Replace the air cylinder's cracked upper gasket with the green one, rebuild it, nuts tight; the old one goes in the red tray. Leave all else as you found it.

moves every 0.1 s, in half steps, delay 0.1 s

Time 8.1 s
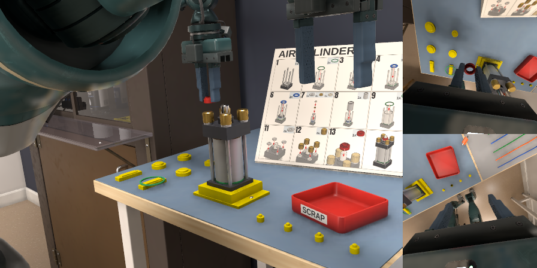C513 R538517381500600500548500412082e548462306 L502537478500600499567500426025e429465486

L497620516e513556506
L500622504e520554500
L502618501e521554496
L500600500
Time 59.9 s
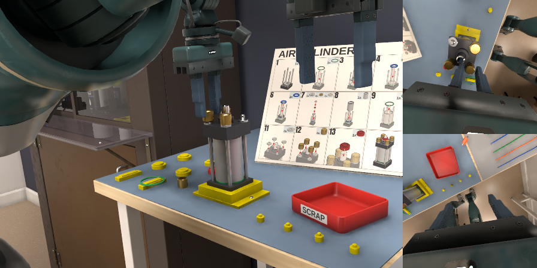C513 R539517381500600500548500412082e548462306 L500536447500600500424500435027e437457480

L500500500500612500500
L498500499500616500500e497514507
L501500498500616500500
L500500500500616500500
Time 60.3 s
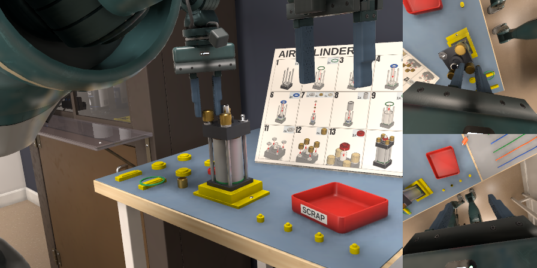C513 R539517381500600500548500412082e548462306 L500537446500600500400500500027e437461481

L500502500500616500500
L500502500500616500500
L500500500502616501500
L500500500502616501500
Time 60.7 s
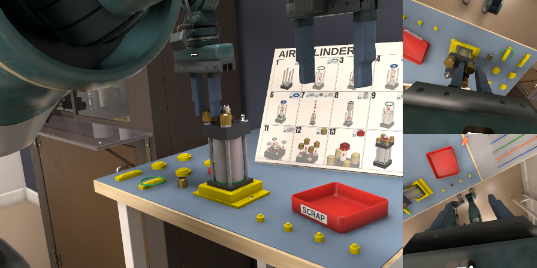C513 R539517381500600500548500412082e548462306 L500537446500600500433500574027e436465483

L500500500499616502500e501512503
L500500500499616502500
L502500501500616500500
L500502500500616500500
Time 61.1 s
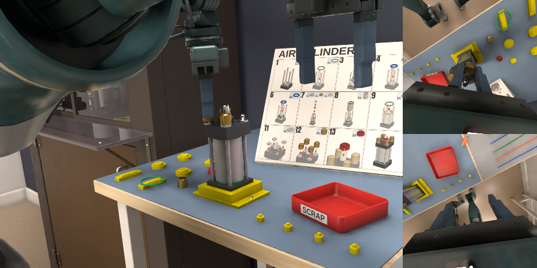C513 R539517381500600500548500412082e548462306 L500537446500600500509500600027e436467484

L500500500500616500500
L500500500500616500500e499506502
L500500500500616500500
L500500500499616502500
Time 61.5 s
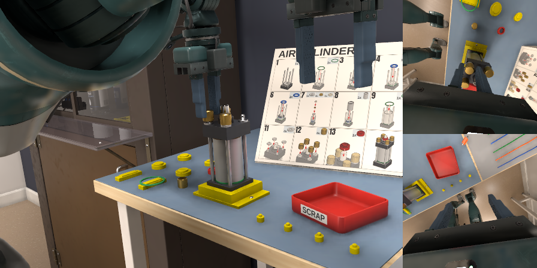C513 R539517381500600500548500412082e548462306 L500537446500600500580500560027e436470484

L500500500501616503500
L501500498500616500500
L501500498500616500500
L500500500500616500500e500502500
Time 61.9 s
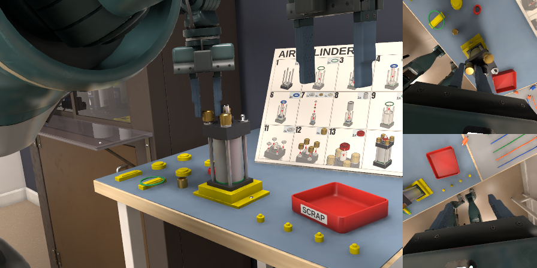C513 R539517381500600500548500412082e548462306 L501537446500600500598500482027e436473485

L500502500500616500500
L500500500499614502500
L500500500501614503500
L500500500500616500500
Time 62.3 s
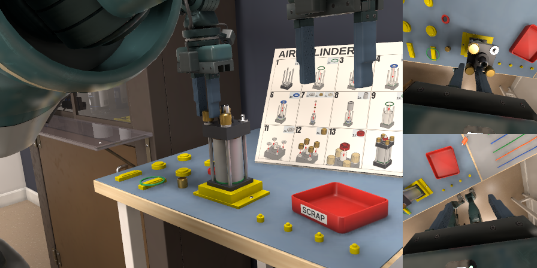C513 R539517381500600500548500412082e548462306 L500537446500600500554500416027e436474485

L498502499500618500500
L499500502500608500500
L500500500500570500500
hold
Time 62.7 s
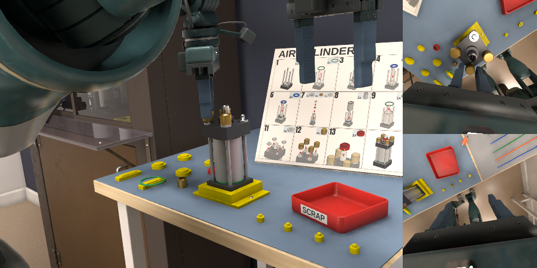C513 R539517381500600500548500412082e548462306 L500537446500600500476500403027e436477486

hold
L500500500502500501494
hold
L500500500500500500494
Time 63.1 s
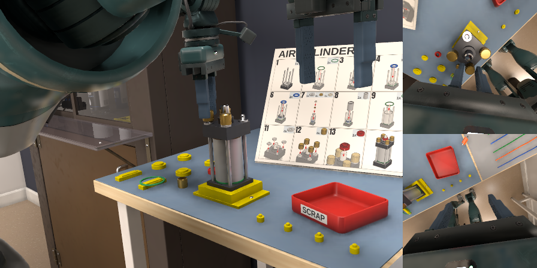C513 R539517381500600500548500412082e548462306 L500537446500600500464500407022e436477486

hold
L500500500500492500500
L500500500500454500494e501490498
L502500501500412500500
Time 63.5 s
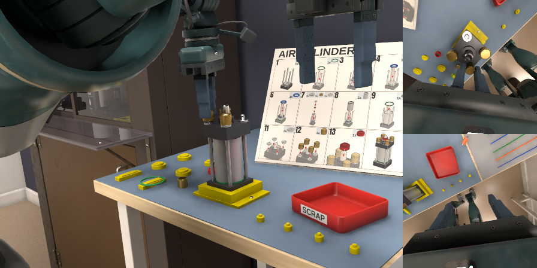C513 R539517381500600500548500412082e548462306 L500537446500600500466500406021e436477486

L502500501500388500500
L502500501501384498500
L502500501501384498500e498488499
L502500501501384498500
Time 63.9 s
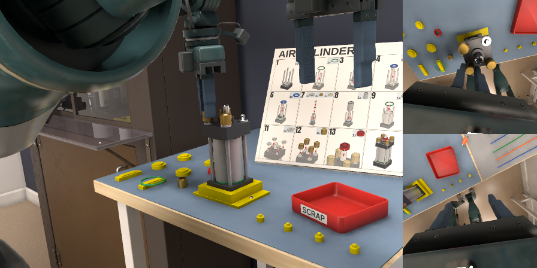C513 R538517381500600500548500412082e548462306 L500537446500600500525500403021e436475485

L502500501501384498500
L502500501501384498500
L502500501501384498500e498488499
L502500501499384497500
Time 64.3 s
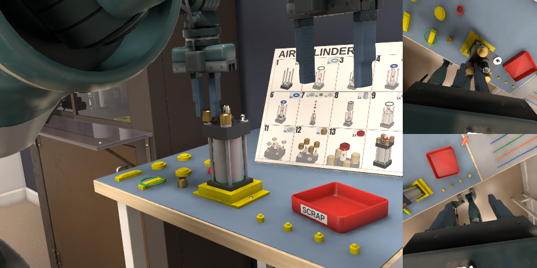C513 R539517381500600500548500412082e548462306 L500537446500600500593500462021e436473485

L502500501499384497500
L502500501501392498500
L502500501500430500500e502486496
hold
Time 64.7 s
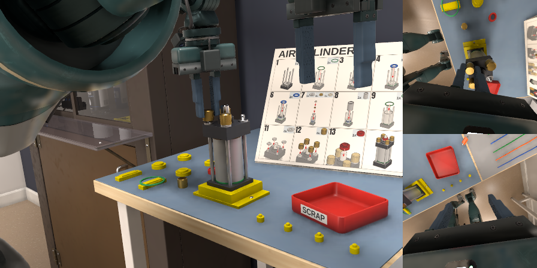C513 R538517381500600500548500412082e548462306 L500537446500600500591500541021e436471485

hold
hold
L500500500501454498500
L500500500501408498500
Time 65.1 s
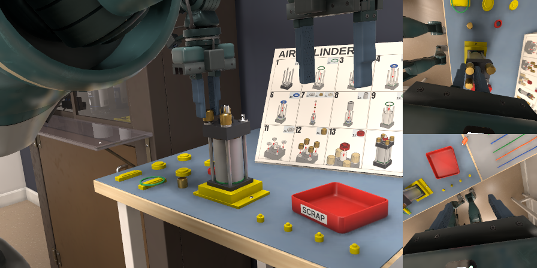C513 R538517381500600500548500412082e548462306 L500537446500600500585500552021e436470484

L502500501501386498500
L502500501500386500500
L502500501500384500500
L502498501501384498500e500482496
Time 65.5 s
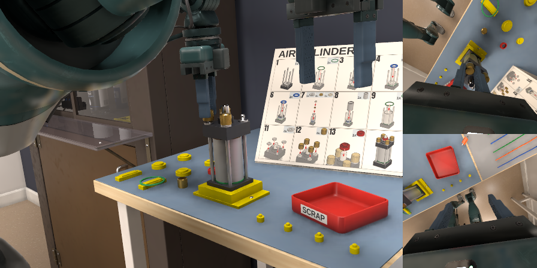C513 R538517381500600500548500412082e548462306 L500537446500600500530500596021e436469484

L502498501501384498500
L500500500501384498500
L500500500500384500500e501482494
L500500500500384500500
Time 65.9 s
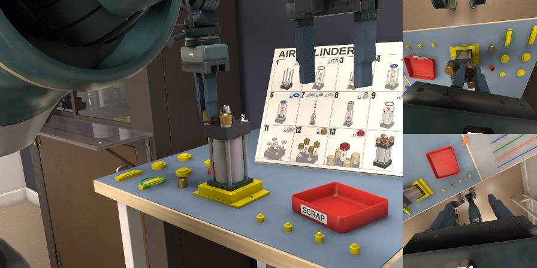C513 R539517381500600500548500412082e548462306 L500537446500600500449500586021e436466483

L500498500500384500500
L500498500501384498500
L500500500500386500500
L500500500500386500500e502478490
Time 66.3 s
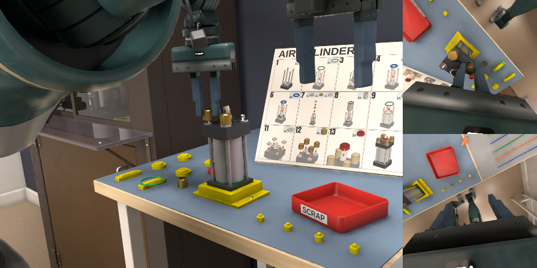C513 R539517381500600500548500412082e548462306 L500536446500600500402500521021e436462482

L500500500500384500500
L500498500501392498500
L500494500500430500500
L500490500500472500500
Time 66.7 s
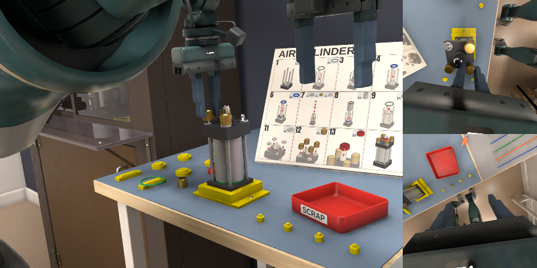C513 R539517381500600500548500412082e548462306 L500536446500600500417500444021e437458480

hold
hold
hold
hold
hold
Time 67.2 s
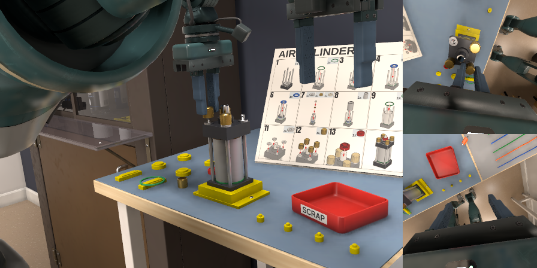C513 R539517381500600500548500412082e548462306 L500535446500600500425500434021e437457479

L500486500
L500470500500502500500
L495454502500512500500
L484448506500530500500
L467464516500562500500
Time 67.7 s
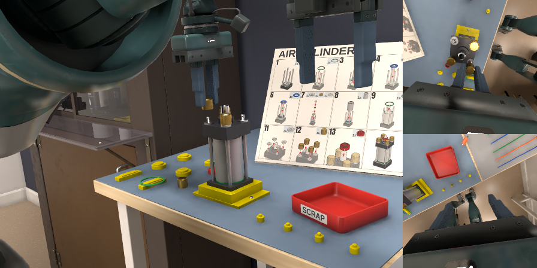C513 R539517381500600500548500412082e548462306 L500530447500600500423500437021e435455479

L453486523500590500500
L446506524499604502500
L445512526501606503500e447518527
L446526524501608503500
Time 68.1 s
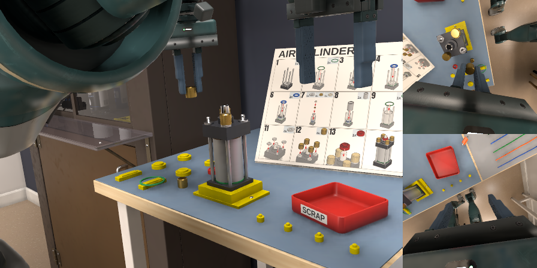C513 R539517381500600500548500412082e548462306 L491526451500600500401500488021e425456484

L448542525500606500500
L453570523500594500500
L463594519500576500500
L476612509501546503500
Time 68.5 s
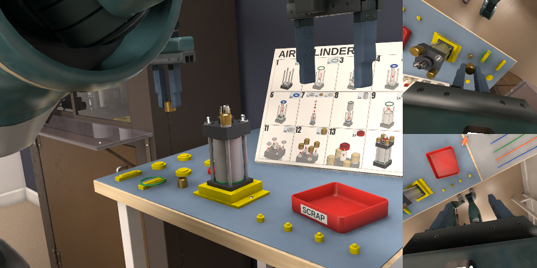C513 R539517381500600500548500412082e548462306 L481534456501600500418501557021e415464490

L489618504502520501500e516550507
L497618501e522550505
L500612500e525550502
L502594501
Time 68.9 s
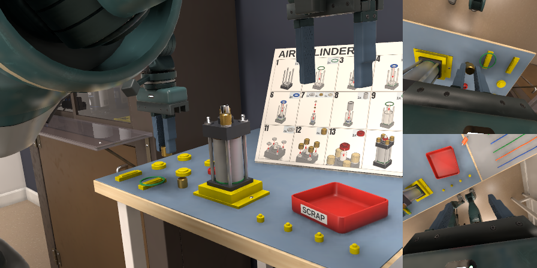C513 R539517381500600500548500412082e548462306 L478558457500600500432500574021e417475492

L502570501
L499546502
L500526500
L500512500
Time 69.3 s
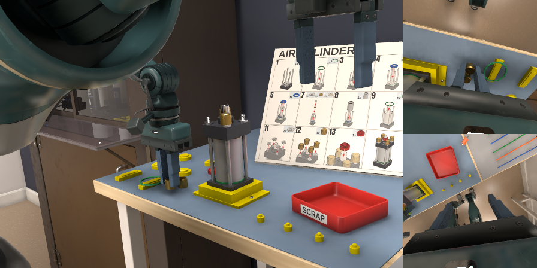C513 R539517381500600500548500412082e548461306 L478574457500600500432500574021e421483492

L500504500500500500510
L500504500500500500506
hold
hold
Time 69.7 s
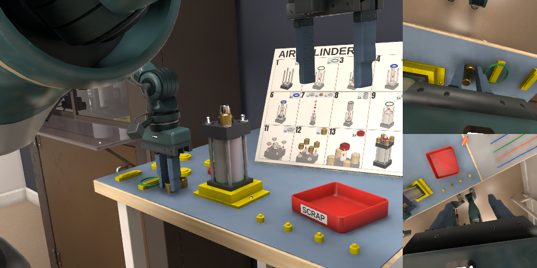C513 R539517381500600500548500412082e548461306 L478576457500600500432500574027e421484492

hold
hold
L500484500
L500464500
L500436500
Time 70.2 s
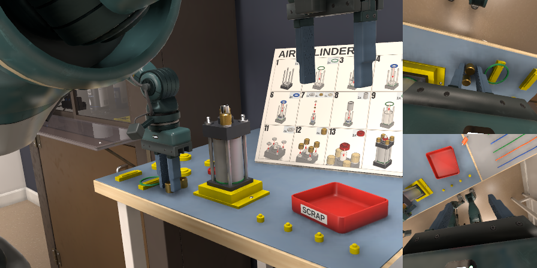C513 R539517381500600500548500412082e548461306 L478575457500600500432500574027e421484492

L500412500
L500394500e477442499
L501384498497504501500e476438496
L504382500497516501500
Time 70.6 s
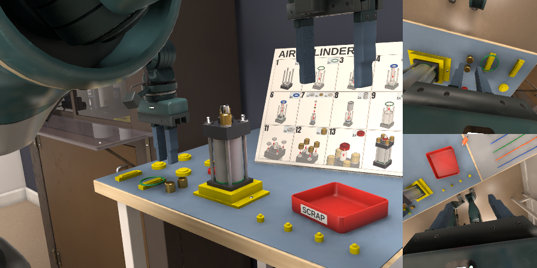C513 R539517381500600500548500412082e548461306 L478558457500600501432500574027e417475492

L509384500499534502500
L516404498500564500500
L523424497500590500500
L528448497499604502500
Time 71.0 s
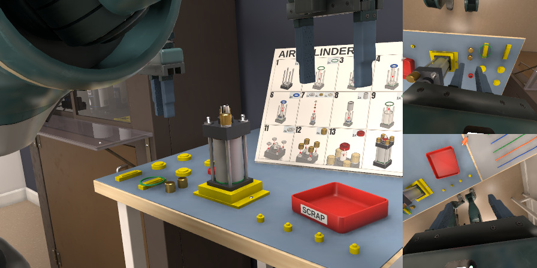C513 R539517381500600500548500412082e548461306 L479535457500600500452500588027e413465491

L529464498501608503500e527492492
L529478498502608501500e527498492
L529486498500608500500e527504494
L529492498499608502500e528512497
